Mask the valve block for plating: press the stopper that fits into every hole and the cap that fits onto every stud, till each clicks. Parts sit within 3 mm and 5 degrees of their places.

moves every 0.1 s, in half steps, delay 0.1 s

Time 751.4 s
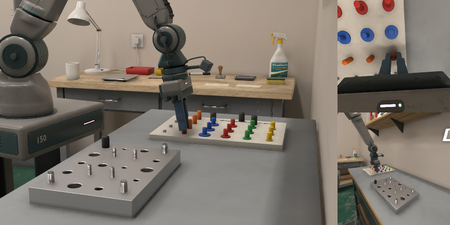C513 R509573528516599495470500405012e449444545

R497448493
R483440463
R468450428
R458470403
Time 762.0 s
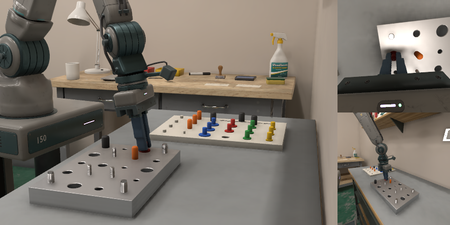C513 R486571480517599495470500405010e439443521

hold
hold
hold
R500486500
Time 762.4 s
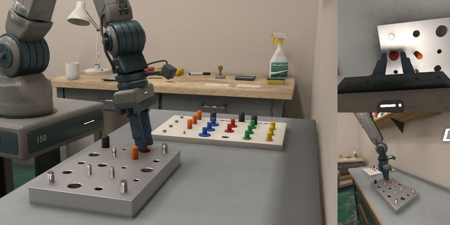C513 R486570480517598495470500405031e439443521

R501462502
R518454522
R544468557
R568486584
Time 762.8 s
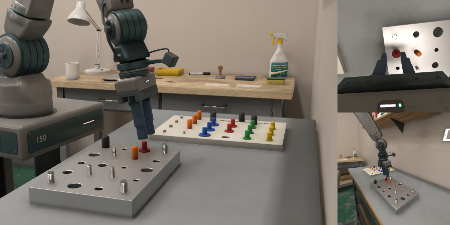C513 R487564481517598495470500405031e437440525

R577496595
R575498596
R574500595
R575500593
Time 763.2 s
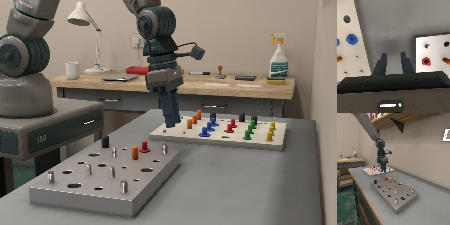C513 R502562499516599495470500405031e441440534

R575500593
R568504587
R556510573
R537512549
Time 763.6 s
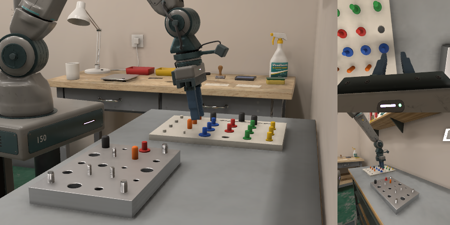C513 R518563520516599494470500405031e449443543

R518506522
hold
R499500498
hold
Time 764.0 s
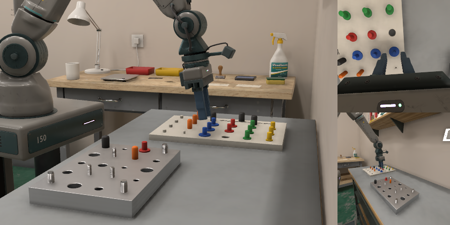C513 R522564524516599495470500405031e452445546

hold
R500522500
R500546500
R502554499
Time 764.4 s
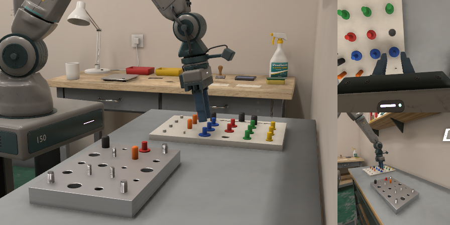C513 R522567524516599495470500405031e453446546

R500542497
R499522498
hold
hold
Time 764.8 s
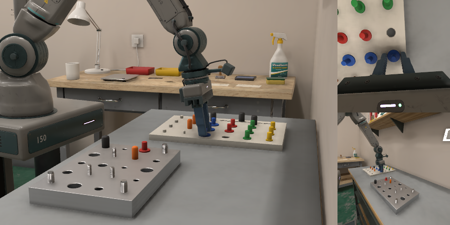C513 R522574524516599495470500405031e458449545

hold
R500500500500498500469
hold
R500500500500500500500
hold
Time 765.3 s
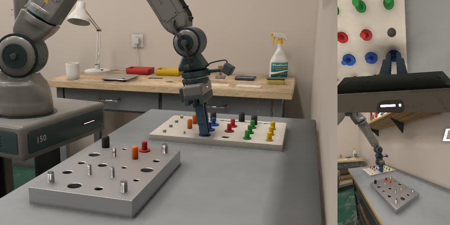C513 R522574524516599495470500404011e458449544

R500496500
R500472500
R497446497
R479428484
R460428466
